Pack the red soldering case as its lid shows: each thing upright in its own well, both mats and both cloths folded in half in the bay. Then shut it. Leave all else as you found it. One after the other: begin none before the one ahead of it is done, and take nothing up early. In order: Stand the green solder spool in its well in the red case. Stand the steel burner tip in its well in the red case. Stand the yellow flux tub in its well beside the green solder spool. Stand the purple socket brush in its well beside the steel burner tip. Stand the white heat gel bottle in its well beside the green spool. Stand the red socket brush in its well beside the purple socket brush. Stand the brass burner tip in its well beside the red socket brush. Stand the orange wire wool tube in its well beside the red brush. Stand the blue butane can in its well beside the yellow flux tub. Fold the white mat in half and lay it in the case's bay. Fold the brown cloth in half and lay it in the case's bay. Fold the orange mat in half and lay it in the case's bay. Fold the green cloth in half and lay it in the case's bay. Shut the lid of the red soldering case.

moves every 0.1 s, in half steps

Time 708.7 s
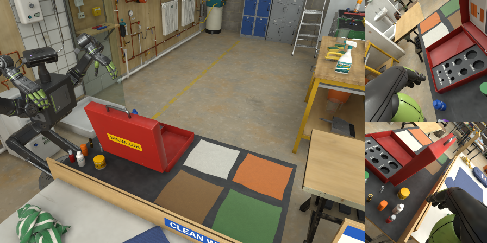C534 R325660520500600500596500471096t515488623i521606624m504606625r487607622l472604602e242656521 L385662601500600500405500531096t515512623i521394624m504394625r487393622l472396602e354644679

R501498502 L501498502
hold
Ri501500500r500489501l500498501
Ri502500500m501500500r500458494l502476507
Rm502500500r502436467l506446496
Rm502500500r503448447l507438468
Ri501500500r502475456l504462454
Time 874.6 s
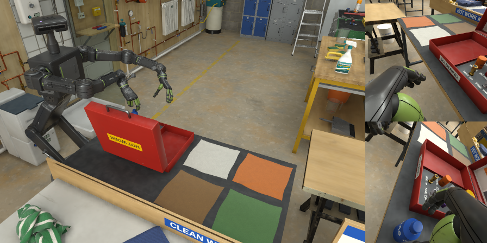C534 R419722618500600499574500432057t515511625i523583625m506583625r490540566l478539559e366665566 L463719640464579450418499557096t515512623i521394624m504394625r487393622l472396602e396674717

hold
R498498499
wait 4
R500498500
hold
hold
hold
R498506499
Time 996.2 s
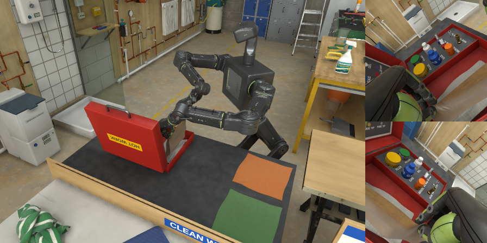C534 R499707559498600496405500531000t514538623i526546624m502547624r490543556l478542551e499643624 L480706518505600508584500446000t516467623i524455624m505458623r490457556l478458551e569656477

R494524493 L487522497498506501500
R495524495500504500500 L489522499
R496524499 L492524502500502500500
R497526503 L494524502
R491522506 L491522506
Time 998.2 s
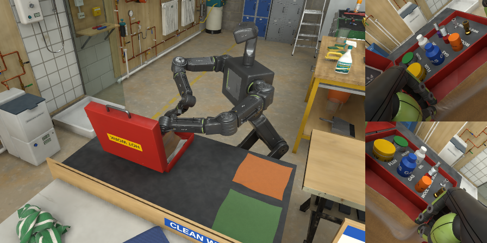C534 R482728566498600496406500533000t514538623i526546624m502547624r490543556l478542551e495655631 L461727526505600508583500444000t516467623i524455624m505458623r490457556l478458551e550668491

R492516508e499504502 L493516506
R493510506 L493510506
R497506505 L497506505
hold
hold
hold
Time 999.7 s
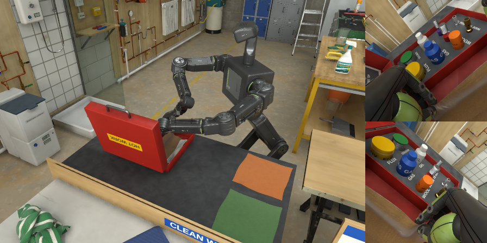C534 R480731567499600496406500533000t514538623i526546624m502547624r490543556l478542551e494656632 L460730526505600507583500444000t516467623i524455624m505458623r490457556l478458551e548669493

R512486497 L510486499
R515480494 L514480496
R517478493 L517478495
R517478495 L519478493
R517478495 L519478493
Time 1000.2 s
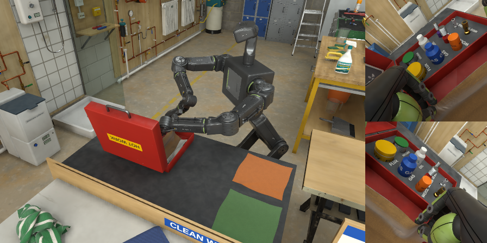C534 R483726565498600496406500533000t514538623i526546624m502547624r490543556l478542551e495654630 L463726524505600507583500444000t516467623i524455624m505458623r490457556l478458551e552666489

R517478493 L517478495500502500500
R519478493 L517478495
R521482492 L519480495
R521484492 L521482492
R519488493 L521486492
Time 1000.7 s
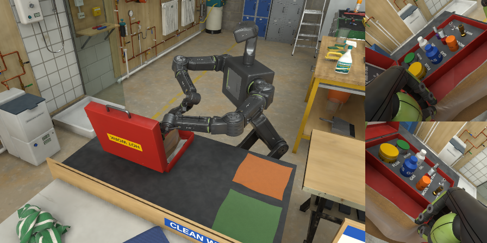C534 R488722563498600496406500533000t514538623i526546624m502547624r490543556l478542551e496652627 L467721522505600507582500443000t516467623i524455624m505458623r490457556l478458551e557664485

R519490495 L519490493
R517492495 L517494495
R515496496 L515494496
R514500496 L514498496
R512504497 L512504497
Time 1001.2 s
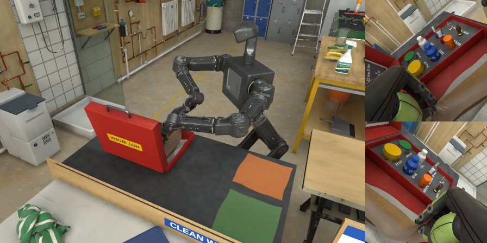C534 R492720560498600496406500533000t514538623i526546624m502547624r490543556l478542551e497652625 L472720520505600507582500443000t516467623i524455624m505458623r490457556l478458551e561663482

R508510498e504500491 L508510500
R504512501 L504512501
R499512504 L499512502
R496512507 L495510505
R490512509 L492512510
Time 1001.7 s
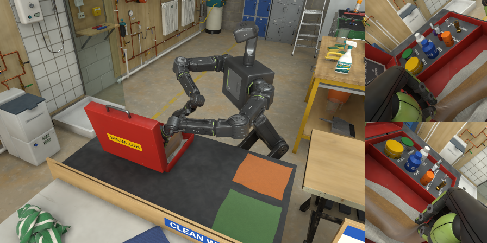C534 R493724560498600496406500533000t514538623i526546624m502547624r490543556l478542551e497653624 L472723520505600507582500443000t516467623i524455624m505458623r490457556l478458551e561665482

R488512509 L491512511
R486516510 L488514509
R486518510 L486516510
R486518510 L484518511
R484516511 L484516511
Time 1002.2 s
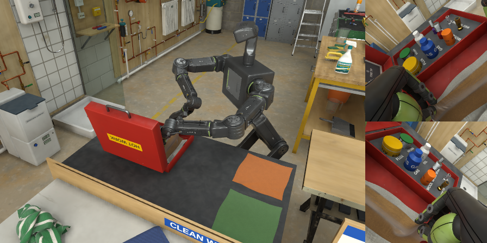C534 R489728562499600496406500533000t514538623i526546624m502547624r490543556l478542551e496656626 L469728521505600507582500443000t516467623i524455624m505458623r490457556l478458551e557668485

R484516511 L487516512
R487514512 L486514510e481504515
R490512509 L488512509
R491510506 L491506506
L497502505
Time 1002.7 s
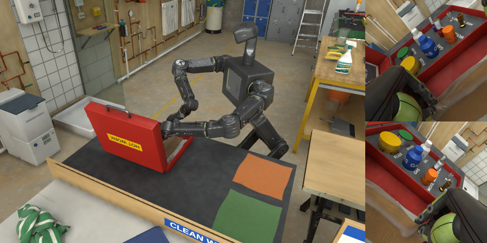C534 R485733564499600496406500533000t514538623i526546624m502547624r490543556l478542551e495658628 L465733524505600507582500443000t516467623i524455624m505458623r490457556l478458551e553670489

L501500502
hold
R501498504
hold
R497502505 L497502505
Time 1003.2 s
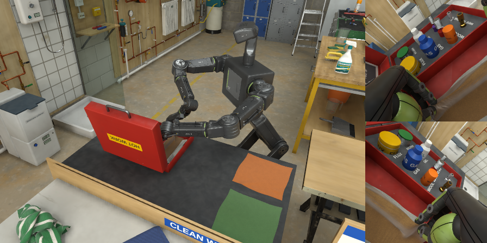C534 R485734564498600496406500533000t514538623i526546624m502547624r490543556l478542551e495658628 L464733524505600507582500443000t516467623i524455624m505458623r490457556l478458551e553670489

R491506506 L492506508
R488510509 L490510509
R488512509 L488512509
R488514509 L488512509
R486514510e498502501 L488512509
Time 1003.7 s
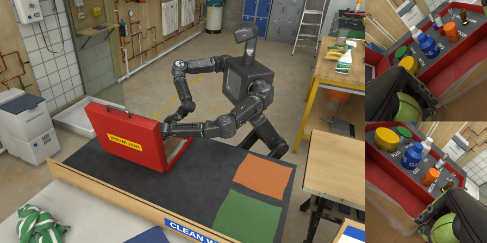C534 R482737566499600496406500533000t514538623i526546624m502547624r490543556l478542551e495660630 L461736525505600507582500443000t516467623i524455624m505458623r490457556l478458551e549673492

R486514510e499502502 L488514509
R488514508 L488514509
R490514509 L490514509
R490510509 L490508509
R492508508 L492508508
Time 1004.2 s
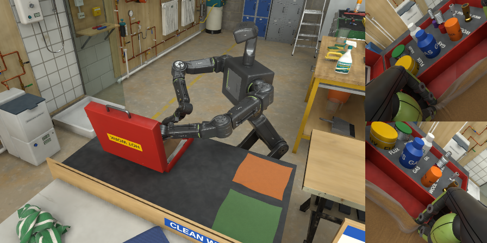C534 R478741568499600496406500533000t514538623i526546624m502547624r490543556l478542551e494662631 L457741527505600507582500443000t516467623i524455624m505458623r490457556l478458551e546676497

R493506506 L495506505
L499502504
hold
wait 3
Rt503520492i494491496 Lt501483494
Rt502513495i496497498m503498497r500499502l500499501 Lt500488497i498502499m500499499r500501502l500501501
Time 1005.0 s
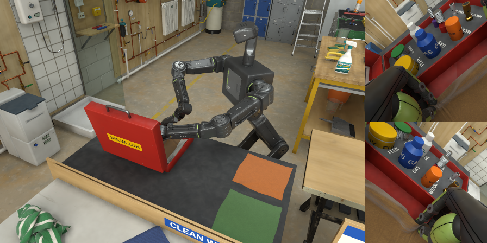C534 R477742568499600496406500533000t514538623i524547625m502547624r490543556l478542551e494662632 L456742528505600507582500443000t516467623i524455624m505458623r490457556l478458551e545676498

Rt501500499i499508500m503508500r500499504l501499503 Lt499497500i500489502m501486502r500501503l501502505
Rt501490501i501516501m503517501r501497507l501497506 Lt499505501i500480502m501477503r500502508l501503506
Rt500487501i501517500m502517501r500498508l501498507 Lt499508502i500481501m501481502r500501505l501502507
Ri499513500 Li500486500m500486501
Rt500495501i499505500m501505501 Lt500503501i499495500m500495500r500500502
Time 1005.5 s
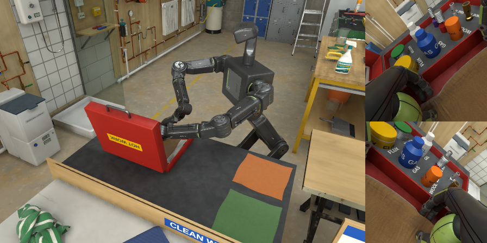C534 R477742568499600496406500533024t515527624i524566625m506567625r490540565l479539559e494662632 L456742528505600507582500443024t515473625i524434625m506434625r490459563l478461559e545676498

Rt500499500l500500501
Lr500500502
Rt500501500m500499500 Lr500500502
hold
Lr500501501
hold
R502492501 L502492501
R502486501 L502484501
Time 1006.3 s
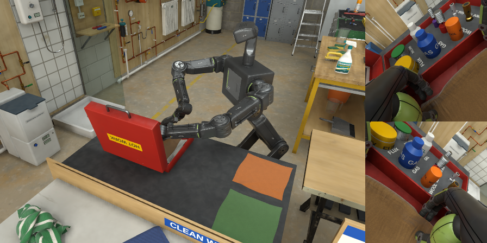C534 R477742568499600496406500533024t515527624i524566626m507566625r490540566l478539559e494662632 L457741528505600507582500443024t515473625i523433626m506433625r490460566l479461559e545676498

R501478502 L502476501
R501472502 L503472503
R502466501 L501466504
R503464503 L502462501
R503458503 L504458501
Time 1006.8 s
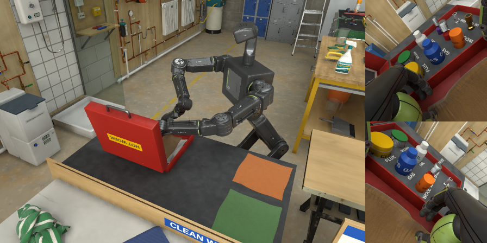C534 R477733568499600496406500533024t515527624i524566626m507566625r490540566l478539559e494658633 L457733528505600507582500443024t515473625i523433626m506433625r490460566l479461559e546672496

R503452503e500470506 L505452503500498500500e502470493
R507448504500498500500e500466508 L512448505500496500500
R512444507500494500500e500464515 L520442505500494500500
R520446513500492500500 L531444506500492500500
R522448519500488500500 L538446510500490500500
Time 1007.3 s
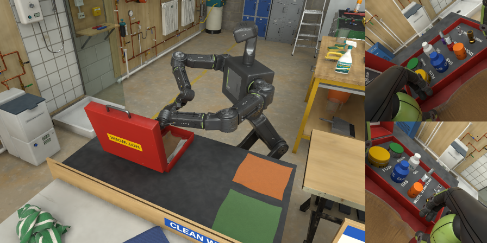C534 R480721570498600496405500530024t515527624i524566626m507566625r490540566l478539559e494649637 L461720528504600508585500447024t515473625i523433626m506433625r490460566l479461559e550663490

R525458524500484500500 L547458514498484501500
R527470530500480500500 L555472518498480501500
R525482532500478500500 L558482522498480501500
R523490533498478501500 L558490522498478501500
R521494532498478501500 L556492522498478501500e532474481
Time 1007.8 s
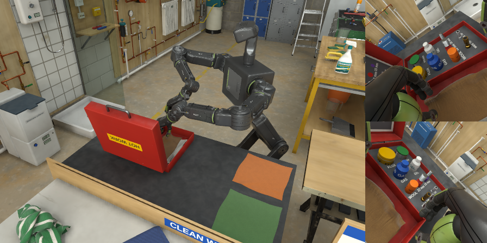C534 R486714577499600495401499512024t515527624i524566626m507566625r490540566l478539559e493644648 L475714533502600506593500463024t515473625i523433626m506433625r490460566l479461559e561654482

R521494532500478500500 L554492523500480500500e525474487
R520494528500480500500 L551494521500480500500e524486487
R519496524500482500500 L547496520498482501500e516494491
R516496521500484500500 L542494518498484501500e511496495
R513496519500486500500 L538494517500486500500e511494495
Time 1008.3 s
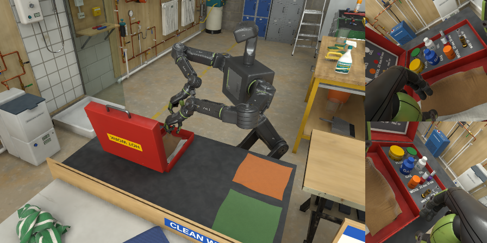C534 R491713585500600495400499492024t515527624i524566626m507566625r490540566l478539559e494642658 L490712538500600505598501481024t515473625i523433626m506433625r490460566l479461559e567650478

R513494517500488500500 L531496516500488500500
R512496513500490500500e503490520 L526498512498490499500
R506496509 L517496508
L507496504500498500500
L502498501
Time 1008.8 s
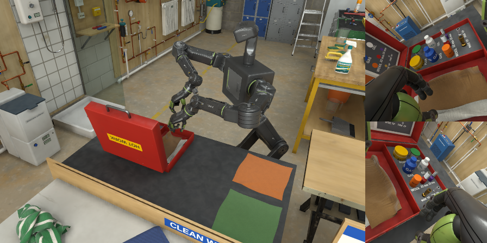C534 R493712587500600495401499486024t515527624i524566626m507566625r490540566l478539559e495641662 L494712540500600505599501487024t515473625i523433626m506433625r490460566l479461559e569650478

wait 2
L501498502
B500500502
B499501508
B498502518
B496503528
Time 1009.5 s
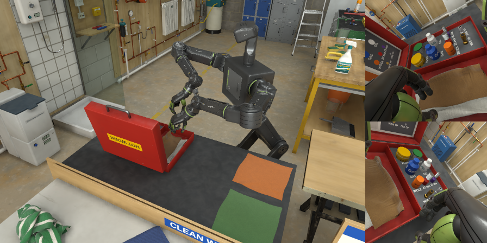C534 R494712584500600495401500483024t515527624i524566626m507566625r490540566l478539559e494641659 L496712537500600505599500489024t515473625i523433626m506433625r490460566l479461559e572650477

R504498499 B495504536
B494505544
B493506552
B493507559
B492508565
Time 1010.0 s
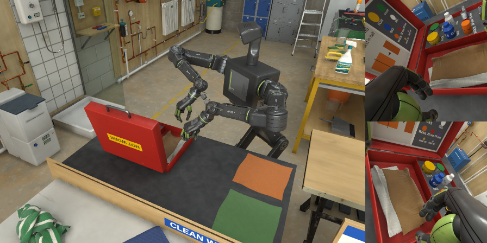C534 R503712564501600495406499466024t515527624i524566626m507566625r490540566l478539559e489641638 L514712519499600505600500507024t515473625i523433626m506433625r490460566l479461559e600650473

B491508570
B490508574
B489508578
B489509579
B489509581
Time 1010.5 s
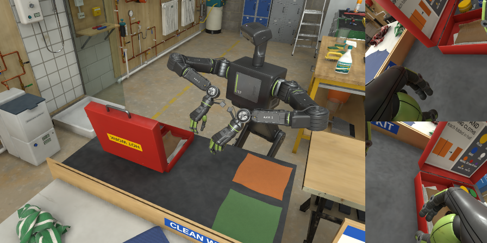C534 R525712537503600496419499441024t515527624i524566626m507566625r490540566l478539559e491641604 L548712496498600505594500535024t515473625i523433626m506433625r490460566l479461559e643650477

B490509580
B490509578
B490508576
B490508572
B491507568
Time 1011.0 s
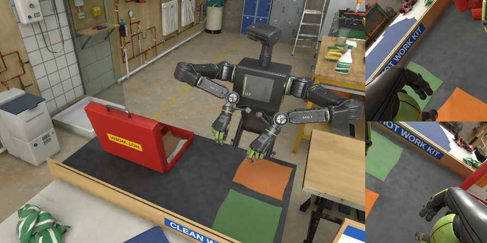C534 R555712516504600497440499420024t515527624i524566626m507566625r490540566l478539559e502641570 L588712484496600504579500561024t515473625i523433626m506433625r490460566l479461559e685650493

B492507563
B493506556
B494506549
B495505541
B496504532
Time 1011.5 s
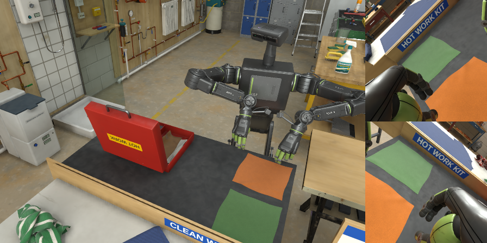C534 R578712507504600497458499409024t515527624i524566626m507566625r490540566l478539559e515641550 L618712483496600503565501576024t515473625i523433626m506433625r490460566l479461559e710650512

B497503523
B498502514
B499500506
hold
hold
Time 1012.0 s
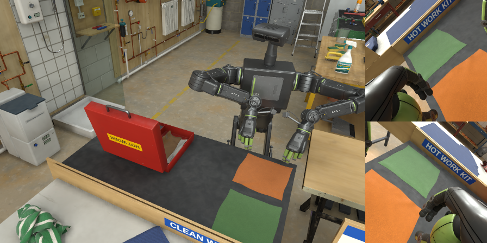C534 R584712506504600498462499407024t515527624i524566626m507566625r490540566l478539559e519641545 L625712483496600503561501579024t515473625i523433626m506433625r490460566l479461559e716650517

hold
hold
R501500502t500499500i500501500m500501500 L501500502
R501506502t500487500i500513500m500513500 L501506502t500512500i500488500m500488500
R499514502t500475500i500523500m500521500 L499516502t500524500i500477500m500476500
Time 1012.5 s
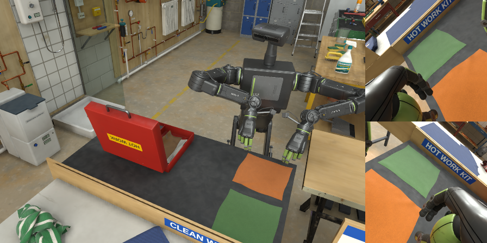C534 R584713506504600498462499407029t515525624i524569626m507569626r490540566l478539559e519641545 L624713483496600503561500579028t515475625i523431626m506431625r490460566l479461559e716650517

R499520502t500470500i500528500m500527500 L499520502t500530500i500471500m500476501
R501522502m500521500 L501522502m500479499
R501526502i500510499 L501524504t500511499m500489499
R501528502 L501528504i500497499
R501528502 L501530502
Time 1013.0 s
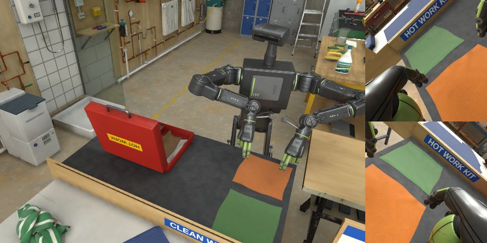C534 R584719506504600498462500407087t515495624i524597625m507598626r490540566l478539559e520646544 L624719484496600503561500579086t515504625i523403626m507403625r490460566l479461559e715654516

R501530504 L501532502
R501532504e508518492 L501532502
R501534504e508518492 L501534502500502500500
R501534502e506520492 L501534502
R499536502 L501534504
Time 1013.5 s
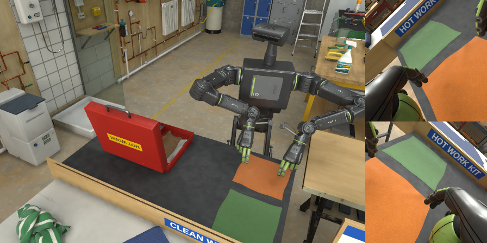C534 R584730506504600498462500407088t515495624i524598625m507598626r490540566l478539559e521652541 L625729484496600503562500578087t515504624i524402625m507402625r490460566l479461559e714659515

R501532502 L501534502
R501532504 L501534502
R501528502 L501528502
R499526502 L501526504
R499526502500502500500 L501524502
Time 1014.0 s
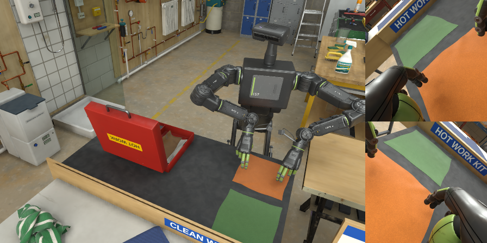C534 R584738506504600498462499407088t515495624i524598625m507598626r490540566l478539559e522658540 L625738484495600503562500578087t515504624i524402625m507402625r490460566l479461559e714664515

R501524502 L501524502
R501520502e503512497 L501520502
R499518502e505508496 L499518504e493504496
R499516502 L499516502e493504496
R499514502 L498514501
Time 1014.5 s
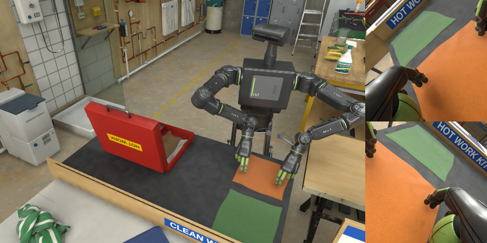C534 R584745506504600498462500408088t515495624i524598625m507598626r490540566l478539559e524662539 L625745484495600503562500579087t515504624i524402625m507402625r490460566l479461559e712667515

R501510502 L501512502
R501510502 L501510502
R499508502 L501508502
R499504502 L499504502
R499502502
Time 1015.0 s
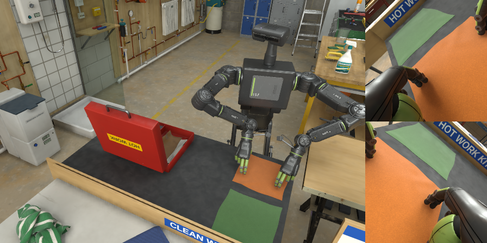C534 R584747506504600497462499408088t515495624i524598625m507598625r490540566l478539559e524664539 L625747484495600503562500579087t515504624i524402625m506402625r490460566l479461559e712669515

Rm499500500
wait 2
Rt500512500i500487500m500488500 L501500502t500488500i500513500m500512500
R499502502 L501502502
Rt500511500i500488500m500488500 Lt500489500i500512500m500512500
Rt500510500i500488500m500488500 L501502502t500489500i500512500m500512500
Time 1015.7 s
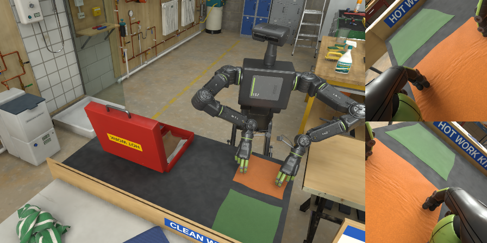C534 R584747506504600497462499408068t515506625i524585625m507592625r490540566l478539559e524664539 L625748484495600503562501578069t515496624i524414625m507410625r490460566l479461559e712669515

Rt500511500i500489500m499501500 Lt500488500i500511500m500512500
Rt500510500i500495500 L501502502t500488500i500505500m500512500
Rt500504500m499499500 Lt500489500i500504500m500507500
Rt501507499i500496499m500492499r500500499l501500499 Lt500491500m499505500
Rt502516498i499490499m500486499r500500497l501501498 Lt500496500m499505500
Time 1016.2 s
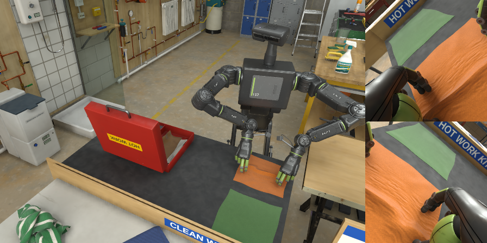C534 R584747506504600497462499408055t515513625i524576625m506591625r490540565l478539559e524664539 L625747484495600503562500578049t515487625i524425625m507420625r490460566l479461559e712669515

Rt502525495i499486498m499483498l501501497 Li500502500m499503500
Rt502524495i499487498m499485498r500500497 Lt501486498i500507499m500508498r500499498l500499498
Rt501516496i499489498m499487498r500500497l500500498 Lt502476495i499512498m499513497r500500497l501500497
Rt500504500i500494500m500492500l500500498 Lt502473494i499512497m499514496l501499497
Rt499496502r500500497l500500498 Lt502480495i499508498m500509498r500500497l501499498
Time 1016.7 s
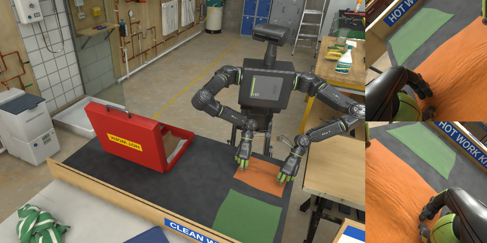C534 R584748507504600498462500408009t517540620i522558623m506570623r490540561l479540555e524664539 L625748484496600503562500579018t516467621i523437623m506433623r490460563l479461557e712670515

Rt498479505i501516503m501505503r500501504l500499504 Lt499513503i501489502m501493503r500500502l500500502
Rm501507503 Lr500500502l500500502
Rt499482503m500508503 Lt499517504i501487502m500490503
Rt499486501m500506502r500500502 Lt499511502i501493501m500492502r500500502l500500502
R500498500t500488501 L500498500t500509501i500497500m500493501
